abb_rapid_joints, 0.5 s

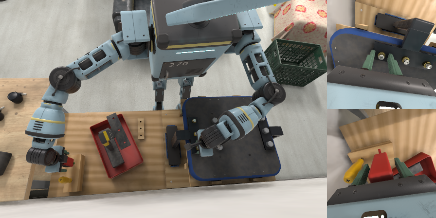R joints 90 68 -95 51 99 -72 -102, 445 -664 889, 0 2 -100, -99 11 0, 72. L joints 101 8 -90 79 86 -88 -25, 493 -9 988, 0 0 -100, -100 10 0, 37. Torso joints 488. Base. Camera 623 -268 1836, -38 13 -91, 16 98 7
T_ROB_R: MoveAbsJ [89.6,68.1,-94.8,51.2,98.6,-72.4,-102.2], vmax, fine, tool0;
T_ROB_R: g_MoveTo 71.9;
T_ROB_L: MoveAbsJ [100.7,8.4,-90.4,78.8,86.4,-88.1,-25.2], vmax, fine, tool0;
T_ROB_L: g_MoveTo 36.7;
Set_torso [488.3];
Set_base [0.0,0.0,0.0];

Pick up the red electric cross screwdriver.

T_ROB_R: MoveAbsJ [88.0,67.2,-94.5,49.7,99.2,-71.2,-102.9], vmax, fine, tool0;
T_ROB_R: g_MoveTo 31.9;
T_ROB_L: MoveAbsJ [100.7,8.3,-90.4,78.8,86.4,-88.0,-25.2], vmax, fine, tool0;
Set_base [0.0,-0.2,0.0];
